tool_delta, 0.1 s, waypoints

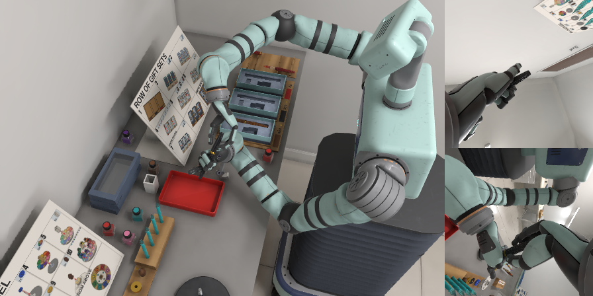R -19 856 670, -44 68 -59, 86 12 -50, 16, tips 13 23 104, 20 53 105, 5 50 105. L -28 887 590, 18 -25 -95, 79 61 -1, 0, tips 54 -81 67, 19 -38 47, 4 -37 45. Base. Camera 1142, 0 79 61, 100 0 0

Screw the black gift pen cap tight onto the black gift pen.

R500500500501500500496t500502500i500497500m500497500 L500500500t499500500i500498499m500497500 B500499500
